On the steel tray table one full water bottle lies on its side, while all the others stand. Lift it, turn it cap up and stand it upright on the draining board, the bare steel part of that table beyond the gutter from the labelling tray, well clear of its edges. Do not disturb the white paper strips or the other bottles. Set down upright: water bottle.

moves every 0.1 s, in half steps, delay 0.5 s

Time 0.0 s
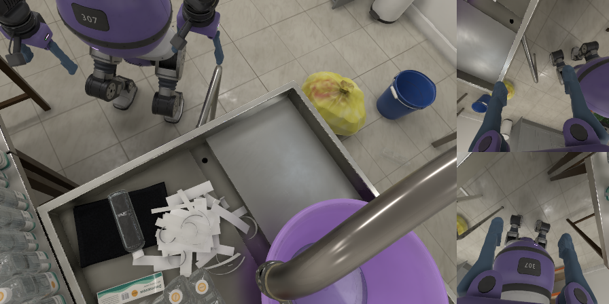C569 R405662363500600500403500524100e336618402 L498650369500600500403500523100e548609429

hold
L508516497498498499500
L519538494497496501500
L529562488493490501500
L536580478488482498500
L536588469483478498500
L533590463481476497500e520560508
L527588453481476497500e509530505
L522584446481476497500e502526488
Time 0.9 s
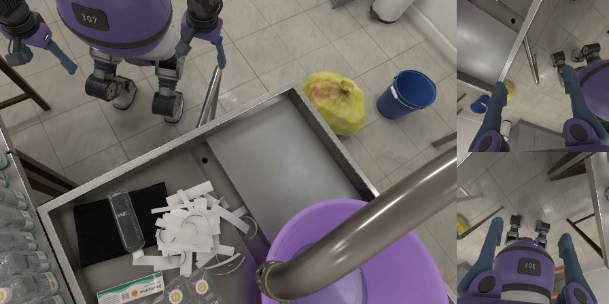C569 R405662363500600500403500524100e336618402 L501656368500600498402500521100e550613430

L513574437481476497500
L503564429483478498500
L495556427483480498500e491658439
L489548426483478498500e469664434
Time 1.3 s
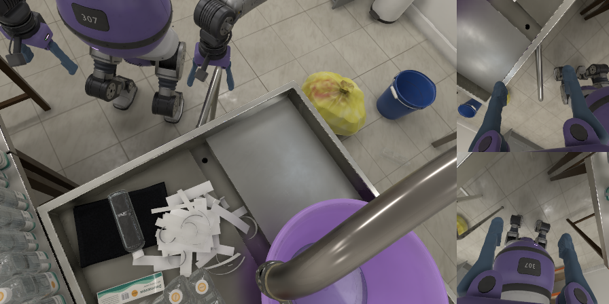C569 R405662363500600500403500524100e336618402 L508675360503599486400503504100e556629430

L477538423483478498500
L467532417483478498500
L458528412481476497500
L449522412481476497500
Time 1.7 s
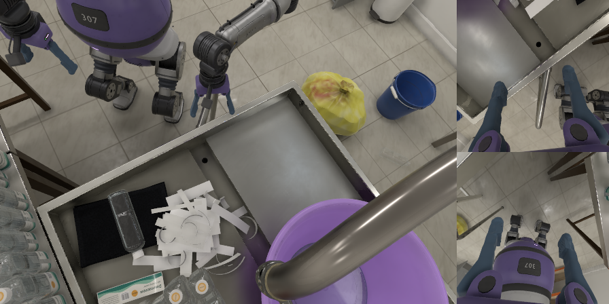C569 R405662363500600500403500524100e336618402 L510691346508596474401504486100e557643424

L443516416483480498500
L436510419489486499500
L432508424
L428506426
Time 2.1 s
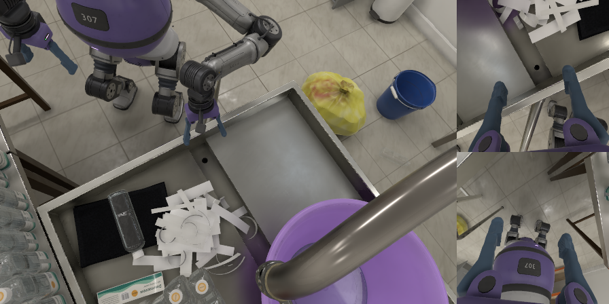C569 R405662363500600500403500524100e336618402 L504700329514592464405502470100e547673409

L426506430
L422504434
L417502438
L415500442
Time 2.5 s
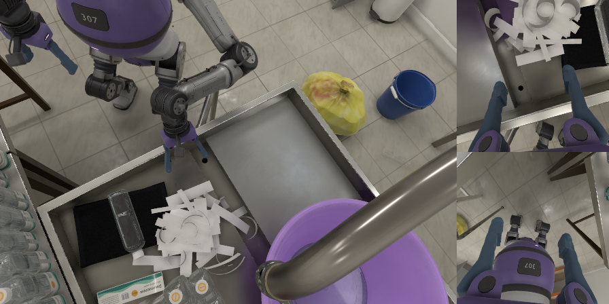C569 R405662363500600500403500524100e336618402 L491703310520589458409500458100e530684392

L414500444
L416502449
L419502455
L434502467
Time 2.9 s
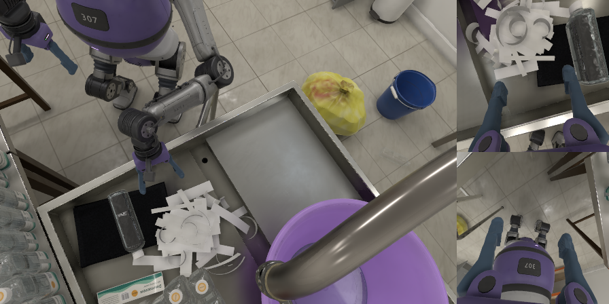C569 R405662363500600500403500524100e336618402 L473704295520588458409500458100e510684379

L451502477
L473504486
hold
hold
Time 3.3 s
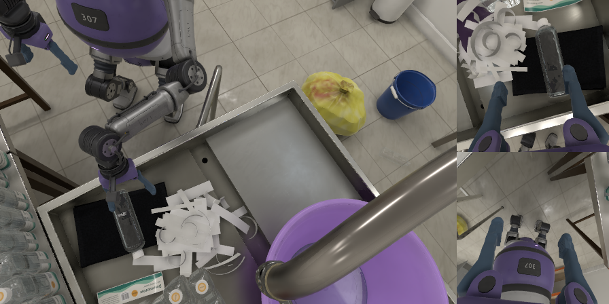C569 R405662363500600500403500524100e336618402 L454704283520588458409500458100e490679370

hold
hold
hold
R500500500
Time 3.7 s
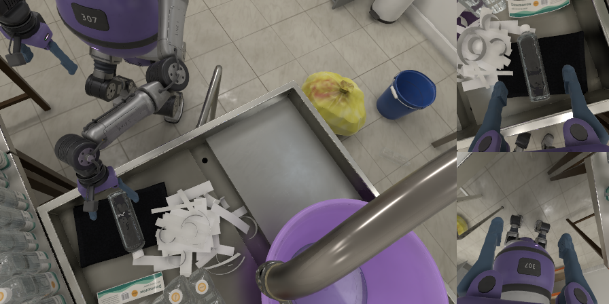C569 R405662363500600500403500524100e336618402 L445704278520588458409500458100e477673367

hold
hold
L504524493500500500474
L508548484
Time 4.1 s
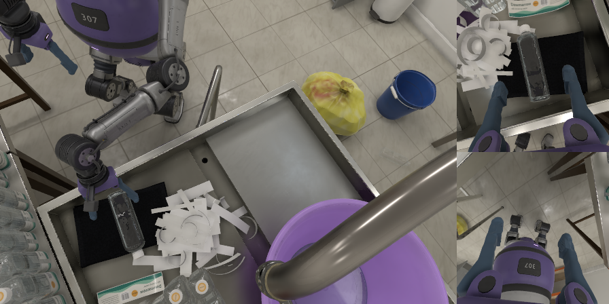C569 R405662363500600500403500524100e336618402 L445704278520588457409500458100e477674367

L509564478
L511568474500502500500
L513562475
L510550476
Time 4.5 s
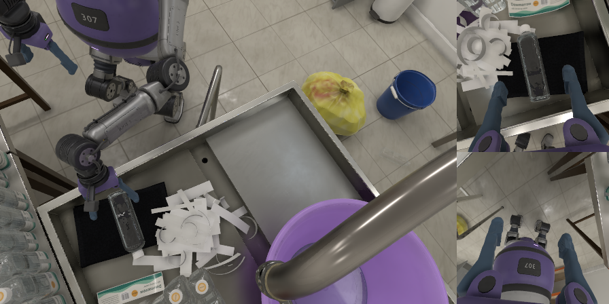C569 R405662363500600500403500524100e336618402 L445704278520588457409500458100e477674367

L508536481
L504524488
L503512495
hold
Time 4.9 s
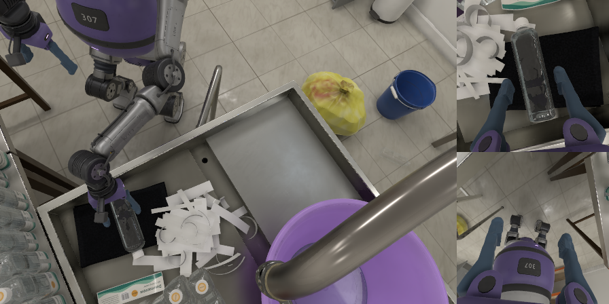C569 R405662363500600500403500524100e336618402 L448718273520589458409500458074e474675368

hold
L500500500500500500470
hold
hold
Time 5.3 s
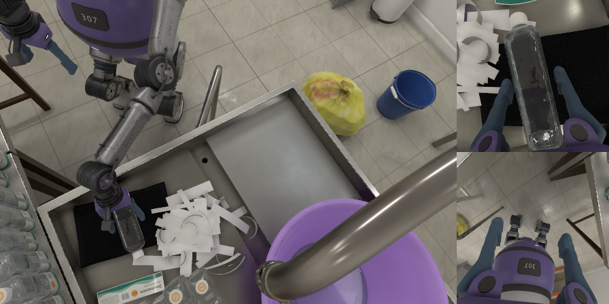C569 R405662363500600500403500524100e336618402 L449726270520588458409500458074e468674368

hold
L498496499
L498486499
L498470499
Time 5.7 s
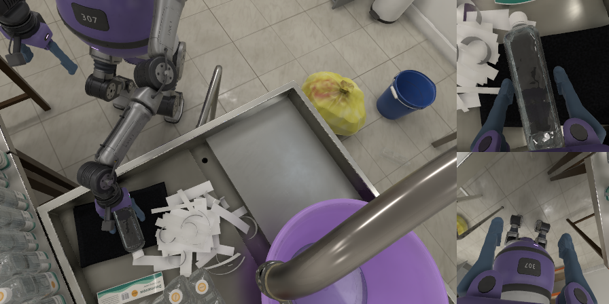C569 R405662363500600500403500524100e336618402 L449726270520588458409500458066e468674368

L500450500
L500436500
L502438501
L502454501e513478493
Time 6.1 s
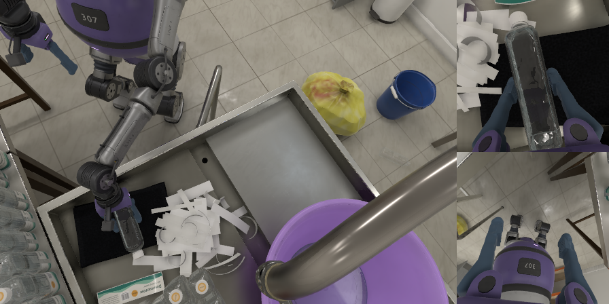C569 R405662363500600500403500524100e336618402 L449726270520589458409500458052e468674368

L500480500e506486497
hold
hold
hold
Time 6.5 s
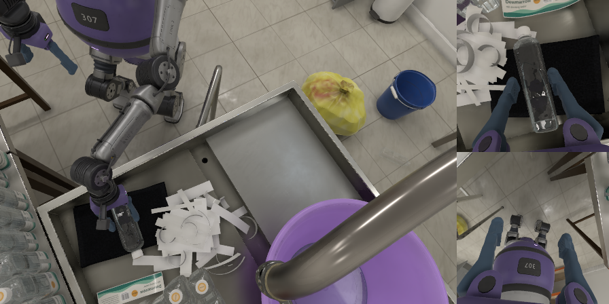C569 R405662363500600500403500524100e336618402 L449715270519588457409500458053e470671367

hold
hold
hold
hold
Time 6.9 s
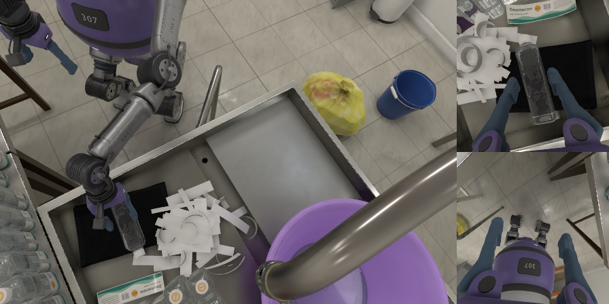C569 R405662363500600500403500524100e336618402 L449710270520588458409500458053e472669366

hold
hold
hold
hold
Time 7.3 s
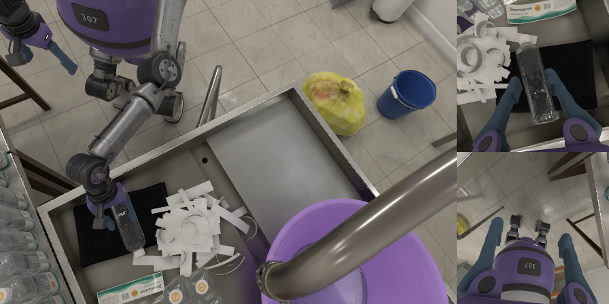C569 R405662363500600500403500524100e336618402 L449710270519588458409500458044e472669366

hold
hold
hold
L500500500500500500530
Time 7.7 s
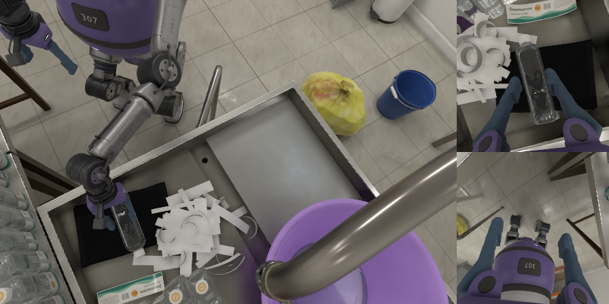C569 R405662363500600500403500524100e336618402 L449710270519588458409500458044e472669366

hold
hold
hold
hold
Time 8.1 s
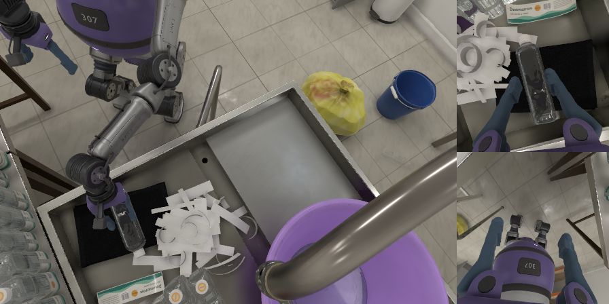C569 R405662363500600500403500524100e336618402 L449710270519588458409500458044e472669366

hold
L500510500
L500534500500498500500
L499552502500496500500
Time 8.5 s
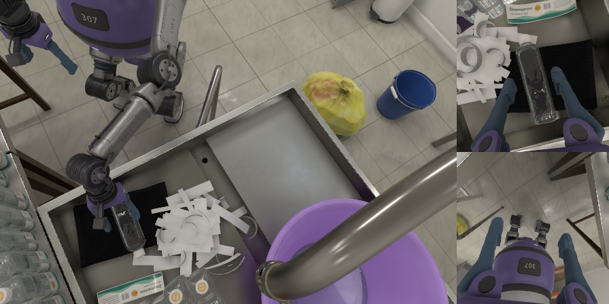C569 R405662363500600500403500524100e336618402 L449711270519588458409500458074e472669366

L499558502
L499552502498498499500
L500538500
L500524500500498500500
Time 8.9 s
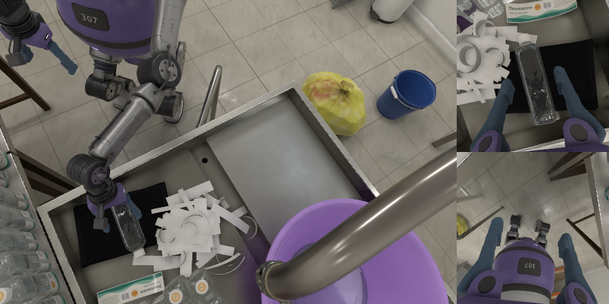C569 R405662363500600500403500524100e336618402 L449712270520588458409500458074e471669366

L500510500
hold
L500500500500500500470
hold
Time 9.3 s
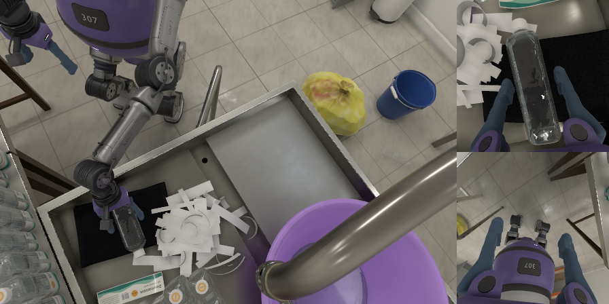C569 R405662363500600500403500524100e336618402 L449724270521588458410500456074e469673367

hold
hold
hold
hold
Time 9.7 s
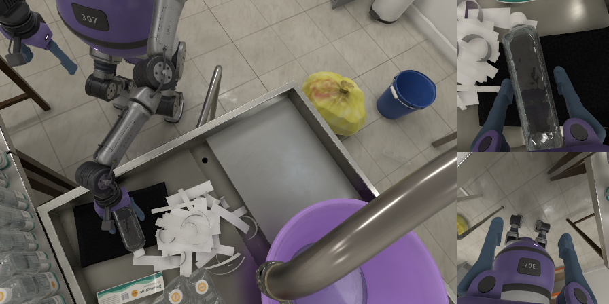C569 R405662363500600500403500524100e336618402 L449726270521588458410500455074e468673367

hold
hold
L500498500
L500486500
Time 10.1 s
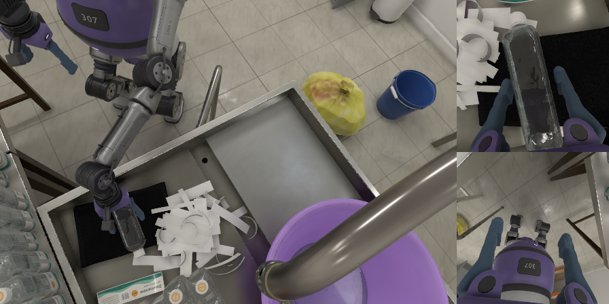C569 R405662363500600500403500524100e336618402 L449726270521588458411500455074e467673367

L500472500
L500452500
L497436501
L498436499
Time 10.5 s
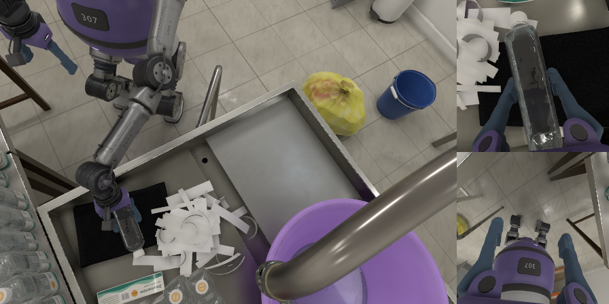C569 R405662363500600500403500524100e336618402 L449726270521588458411500455052e467673367

L500446500
L499468502
hold
L500496500
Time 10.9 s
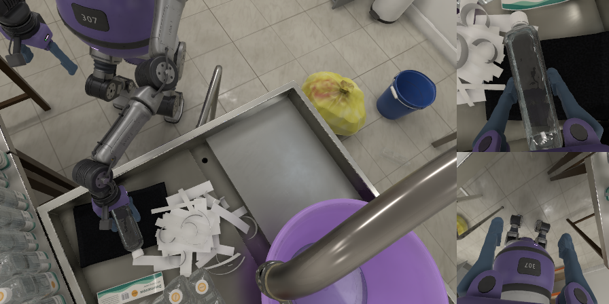C569 R405662363500600500403500524100e336618402 L449719270521588458410500455052e469672367

hold
hold
hold
L497496501
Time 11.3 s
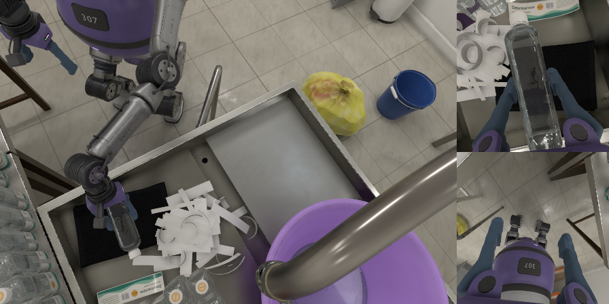C569 R405662363500600500403500524100e336618402 L449711270521588458411500455052e471669366

L497494501
hold
hold
hold
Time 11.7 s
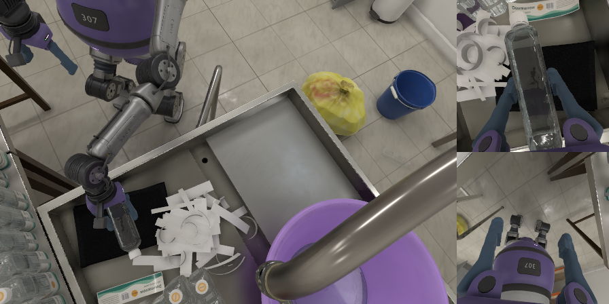C569 R405662363500600500403500524100e336618402 L449711270521588458411500455052e471669366

L520488513
L543476525500498500500
L569472536500492500500
L581472544500486500500e592524514
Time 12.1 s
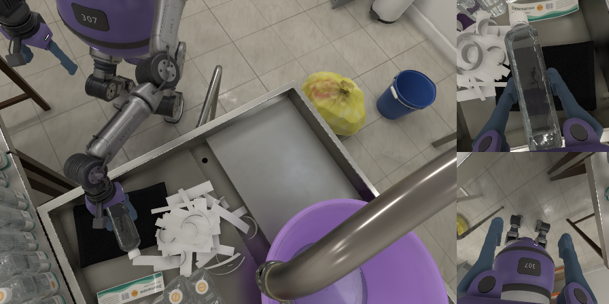C569 R405662363500600500403500524100e336618402 L449710270521588458411500455052e470669366

L591476550500482500500
L596482553502480501500
L598490554502480501500
L598494554501480498500
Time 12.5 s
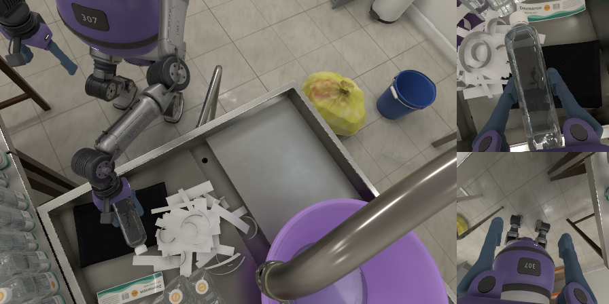C569 R405662363500600500403500524100e336618402 L455707273522588458411500454052e477672367

L600496555501480498500
L600496555502478501500
L598496554502478501500
L597498556501480498500e572500547
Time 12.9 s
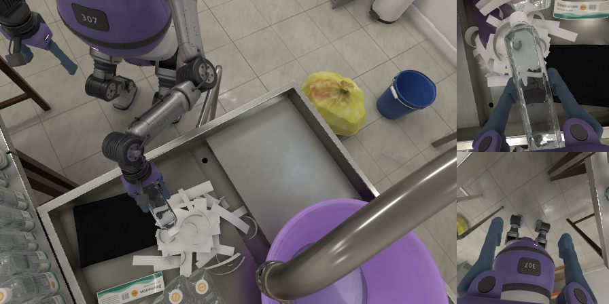C569 R405662363500600500403500524100e336618402 L475703284526588461418499443052e497678371

L599498557501480498500e572494549
L598496554500480500500e566492551
L596496553500478500500e561490552
L596496555501478498500e558484553
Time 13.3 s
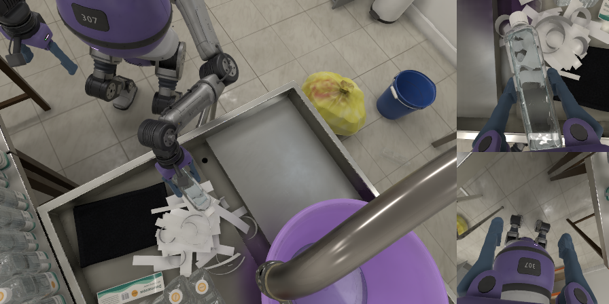C569 R405662363500600500403500524100e336618402 L496703296532588466428499431052e514682379

L596496555501480498500e557478555
L596498553500480500500e555474558
L593506551502480501500e553468559
L590516552502480501500e548464559
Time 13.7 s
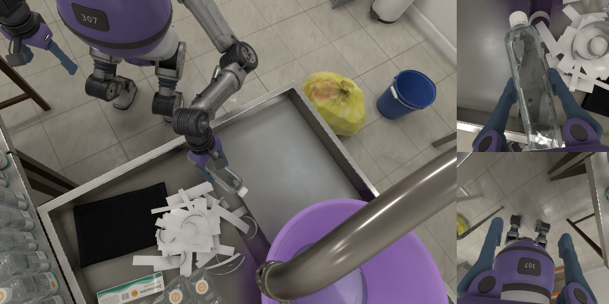C569 R405662363500600500403500524100e336618402 L518703308537588471439499421052e529681390

L581536547500484500500
L567558540501490498500
L543570525501494498500
L522572514
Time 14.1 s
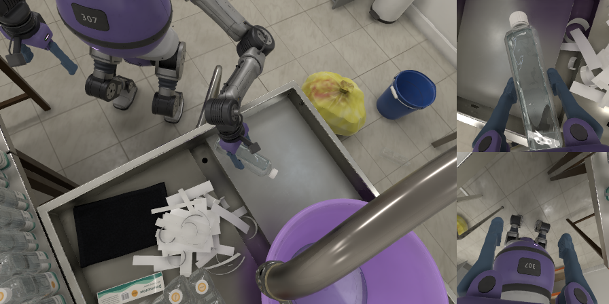C569 R405662363500600500403500524100e336618402 L539704320541588477452500412052e542677403

L510558507
L506540505
L502524501
L499518502
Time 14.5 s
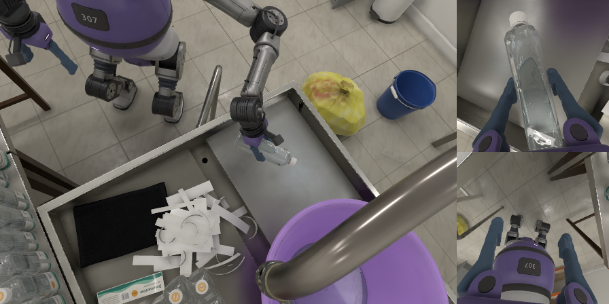C569 R405662363500600500403500524100e336618402 L556714329543588482461500408052e551670415

hold
L499500502
hold
hold
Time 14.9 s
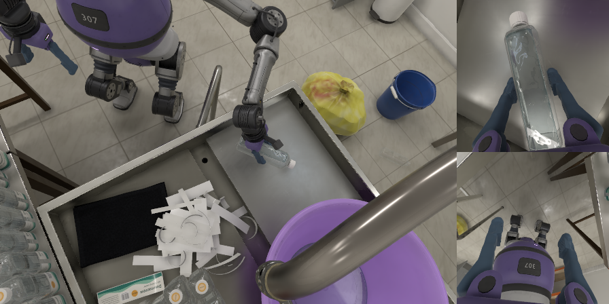C569 R405662363500600500403500524100e336618402 L559727330543588482462500408052e552672418

L500502500500500500523
hold
hold
hold
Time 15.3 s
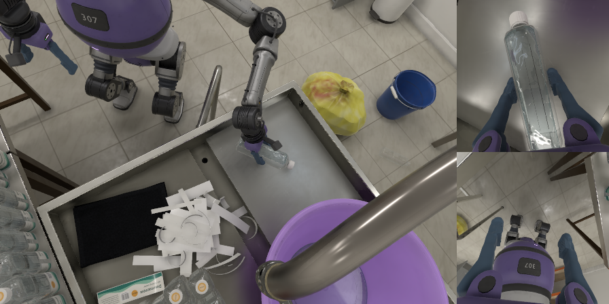C569 R405662363500600500403500524100e336618402 L559728330544588482462500408052e552673418

hold
hold
L500500500503500506500
L501500498507500517500
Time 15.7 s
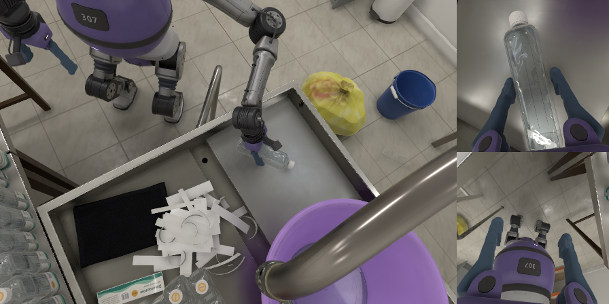C569 R405662363500600500403500524100e336618402 L559728330544588482462500408072e551673418

L503500499511500526500
L502502501513500532500
L500502500514500534500
L501500498514500534500
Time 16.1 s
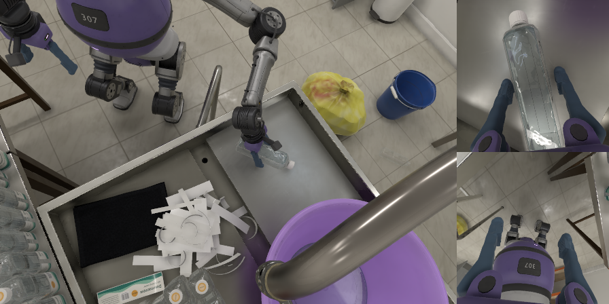C569 R405662363500600500403500524100e336618402 L558729330543589482462500408075e552673418

L501500498515500532500
L502500501515500532500
L500500500513500532500
L501498498513500532500
